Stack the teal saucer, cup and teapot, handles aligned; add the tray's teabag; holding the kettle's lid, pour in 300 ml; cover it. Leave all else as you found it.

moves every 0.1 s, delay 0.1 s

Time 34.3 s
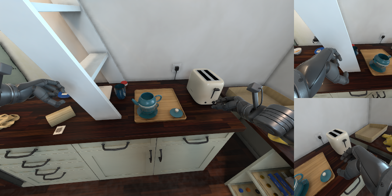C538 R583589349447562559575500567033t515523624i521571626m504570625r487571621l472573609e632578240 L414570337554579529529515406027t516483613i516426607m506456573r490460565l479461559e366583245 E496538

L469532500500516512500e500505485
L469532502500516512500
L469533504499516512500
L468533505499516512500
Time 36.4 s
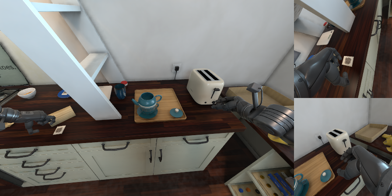C538 R583589349448562559575500567033t515523624i521571626m504570625r487571621l472573609e632578240 L360626342500600500435500424030t516484607i516423608m506456574r490460566l478461560e372588257 E496538

L508509508
L516519517
L519525519
L515523516
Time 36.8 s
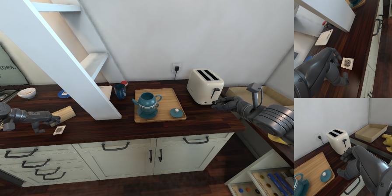C538 R583589349448562559575500567033t515523624i521571626m504570625r487571621l472573609e632578240 L364632347500600500435500424030t516484607i516423608m506456574r490460566l478461560e374590260 E496538

L509521509
L504519504
L501518500
L500515499
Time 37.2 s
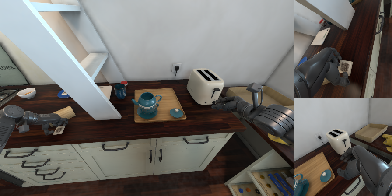C538 R583589349448562559575500567033t515523624i521571626m504570625r487571621l472573609e632578240 L367641350500600499435500424030t516484607i516423608m506456574r490460566l478461560e378593263 E496538

L500509500
hold
L500505500
Li500499500
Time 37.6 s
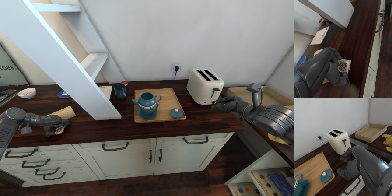C538 R583589349448562559575500567033t515523624i521571626m504570625r487571621l472573609e632578240 L367643350500600500435500424030t516484607i516423607m506456574r490460566l478461560e379595264 E496538

Lt500496499i500502500
Lt501490499i501508500
Lt501487500i501512501
Li501511501
Lt501493500i501511501
